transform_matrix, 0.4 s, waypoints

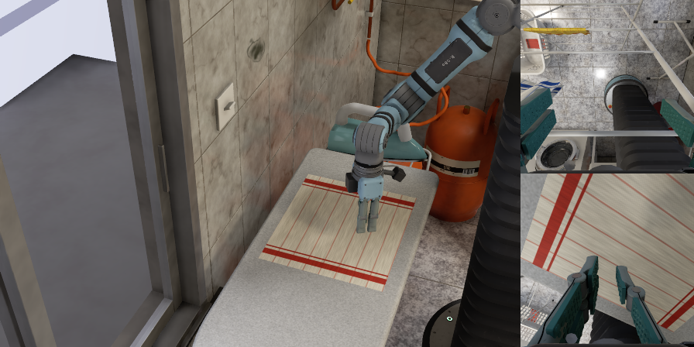R 372 -403 956, 0 2 -100, -86 -51 -1, 22. L 552 212 1293, 0 0 -100, 0 -100 0, 120. Camera 1605 -141 2008, -74 -32 -59, -38 93 -2
right matrix: 0.507 -0.862 0.005 0.372 -0.862 -0.507 0.018 -0.403 -0.013 -0.013 -1.000 0.956; gripper: 0.022
left matrix: 1.000 0.000 0.001 0.552 0.000 -1.000 0.001 0.212 0.001 -0.001 -1.000 1.293; gripper: 0.120

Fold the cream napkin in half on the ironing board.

right matrix: 0.090 -0.996 0.007 0.454 -0.996 -0.090 0.023 -0.364 -0.022 -0.009 -1.000 0.962
left matrix: 1.000 0.000 0.000 0.552 0.000 -1.000 0.000 0.212 0.000 0.000 -1.000 1.293
